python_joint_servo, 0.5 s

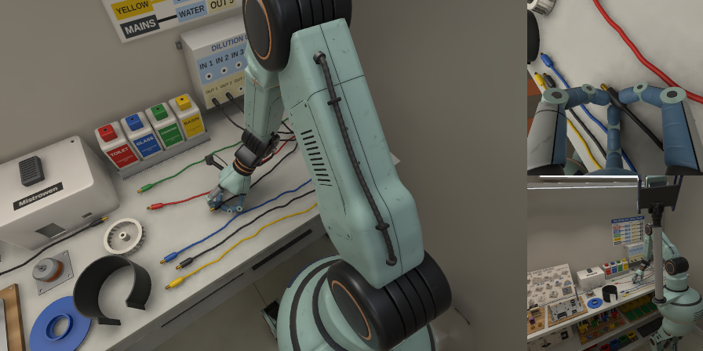R joints 5 41 123 68 41 16, 374 115 8, -4 61 -79, 5 -79 -61, 14, tips 0 -15 131, 14 6 132, -13 5 132. Torso joints 307. Base. Head -32 58. Camera 28 173 695, 45 -28 -85, -53 -85 0
arm.servo_j([0.096, 0.708, 2.148, 1.195, 0.721, 0.286])
arm.gripper.move(0.014)
arm.move_thumb(0.000, -0.015, 0.131)
arm.move_index(0.014, 0.006, 0.132)
arm.move_middle(-0.013, 0.005, 0.132)
torso.move(0.307)
base.move(0.000, 0.000, 0.000)
head.move(-0.557, 1.011)

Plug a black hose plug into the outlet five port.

arm.servo_j([0.096, 0.644, 2.166, 1.147, 0.742, 0.351])
arm.gripper.move(0.000)
arm.move_thumb(0.000, -0.011, 0.129)
arm.move_index(0.003, 0.002, 0.125)
arm.move_middle(-0.002, 0.001, 0.125)
